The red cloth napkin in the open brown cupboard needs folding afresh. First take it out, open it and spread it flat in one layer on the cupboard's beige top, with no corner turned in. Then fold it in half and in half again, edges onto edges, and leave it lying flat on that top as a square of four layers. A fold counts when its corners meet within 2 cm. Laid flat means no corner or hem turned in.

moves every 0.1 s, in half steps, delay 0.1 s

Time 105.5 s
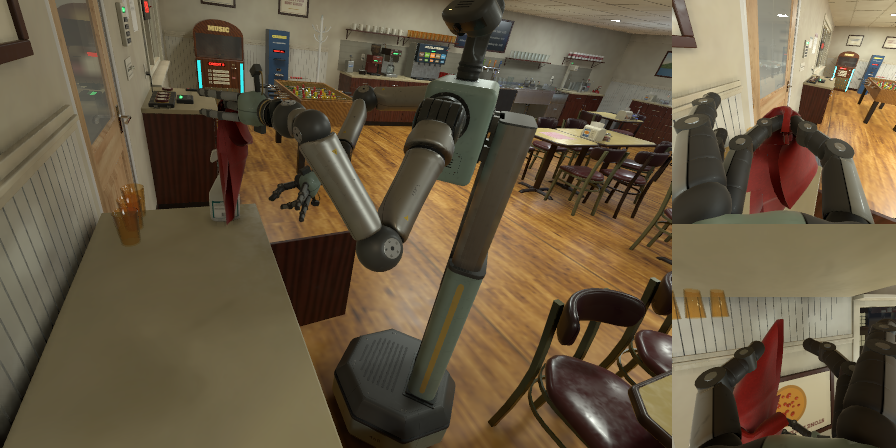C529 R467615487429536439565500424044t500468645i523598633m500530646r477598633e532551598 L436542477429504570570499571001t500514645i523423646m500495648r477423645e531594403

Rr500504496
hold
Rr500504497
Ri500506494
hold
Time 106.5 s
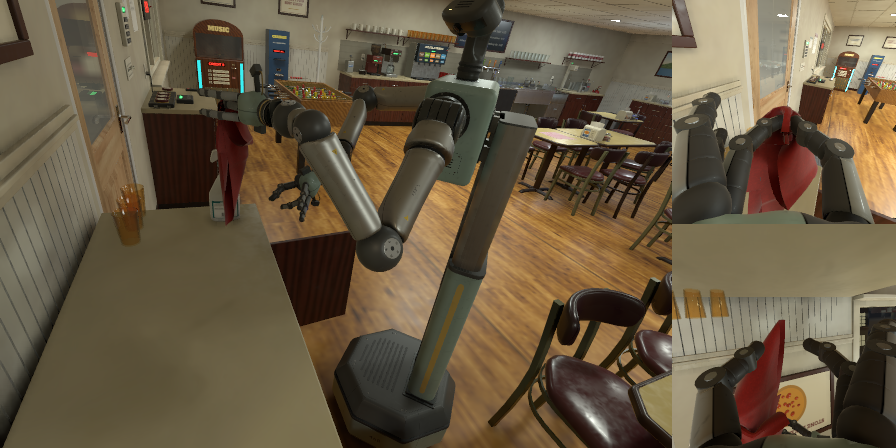C529 R467615487429536439565500424044t500468645i523599633m500530646r477602629e532551598 L436542477429504570570499571001t500514645i523423646m500495648r477423645e531594403

R488502488498502501500
R469504475499506503500i500504496
R457506462499506503500e485518447
R450508457497508503500e488522440
R447508456497508503500e490528434
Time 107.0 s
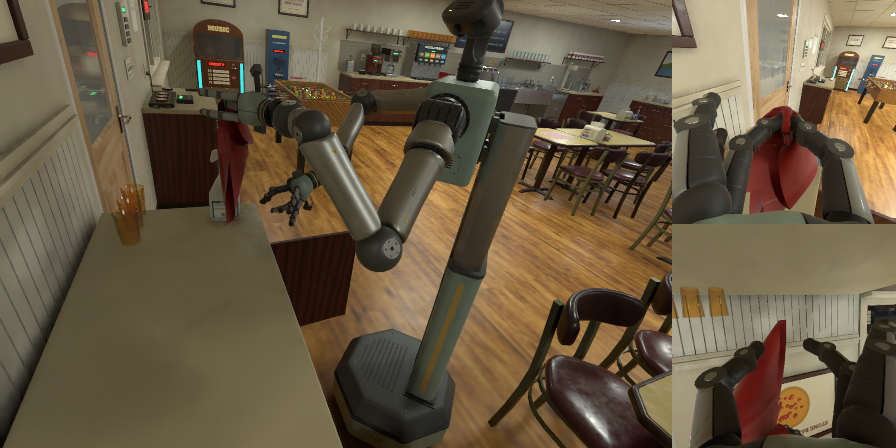C529 R459617481427534441563500422044t500468645i523598633m500530646r477602629e530554592 L436543477429504570570499571001t500514645i523423646m500495648r477423645e531594403

R450506457497508503500i500504496
R458506464497506503500e500538445
R469502475499504503500e505540463
R485502487
R499498498500502500500i500506494
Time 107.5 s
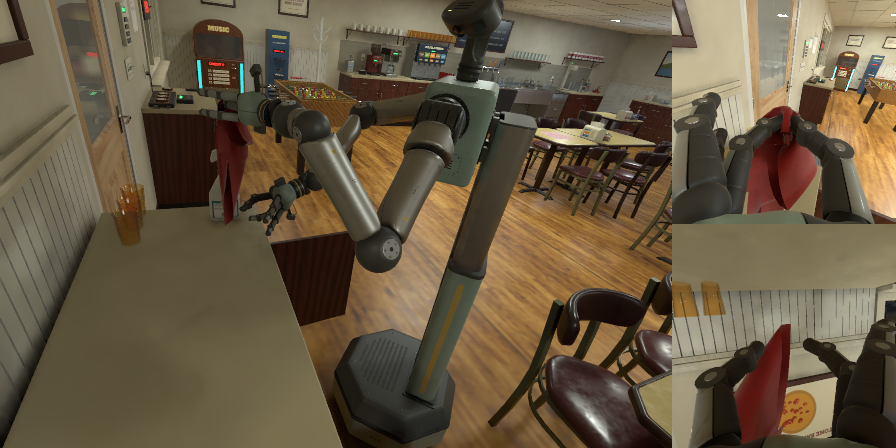C529 R447619471423531445558500419044t500468645i523598633m500530646r477602629e530563578 L436542477429504570570499571001t500514645i523423646m500495648r477423645e531594402

hold
Ri500504496
R503498501i500504496
hold
Ri500504496
hold
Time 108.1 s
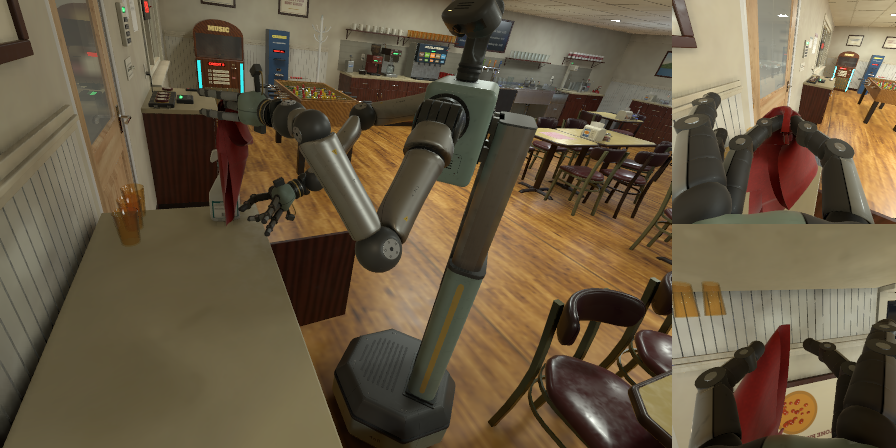C529 R446619471423531445558500418044t500468645i523598633m500530646r477602629e530564577 L436542477429504570570499571001t500514645i523423646m500495648r477423645e531594402

hold
hold
R490498493i500504496
R477498484
R470498478e505520463
R469498479499500503500e510528465
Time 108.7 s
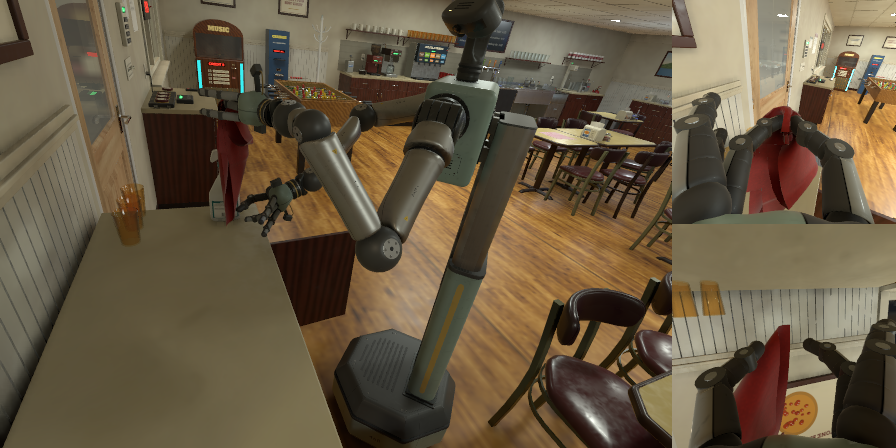C529 R444619469423531445558500418044t500468645i523598633m500530646r477602629e530564574 L436542477429504570570499571001t500514645i523423646m500495648r477423645e531594402

R471498480i500504496
R472498482
R475496483
R487498491
Ri500504496
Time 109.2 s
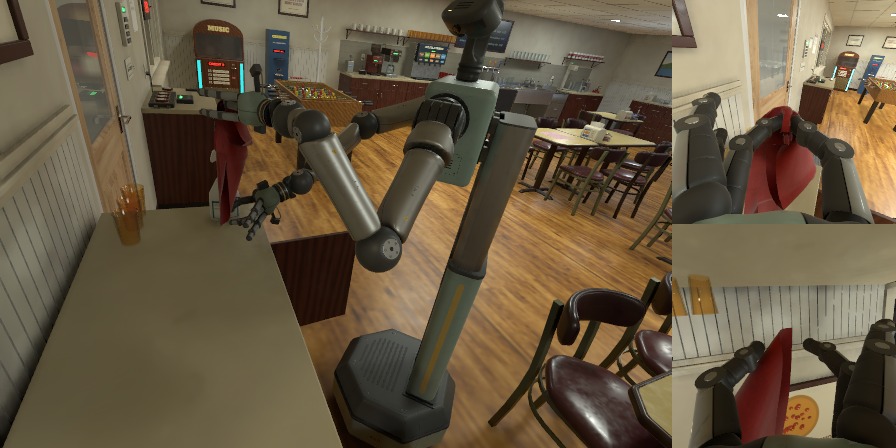C529 R435619463422530445558500418044t500468645i523598633m500530646r477602629e531569563 L436542477429504570570499571001t500514645i523423646m500495648r477423645e531594403

hold
R503496503
hold
hold
Ri500504496
